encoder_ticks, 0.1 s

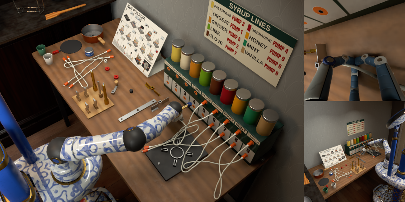R joints 46 66 60 83 138 -38 -39, 680 -18 8, 35 37 -86, -52 -69 -51, 0, tips 0 -5 135, 6 5 134, -6 4 134. Torso joints 513. Base. Camera -22 -772 1324, 38 53 -76, 81 -59 0
2571,2804,2725,2994,3618,1615,1599,0,0,-5,135,6,5,134,-6,4,134,513,0,0,2048

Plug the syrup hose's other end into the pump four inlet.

2570,2808,2726,2992,3617,1614,1596,9,0,-14,133,13,7,132,-12,7,132,513,0,0,2048
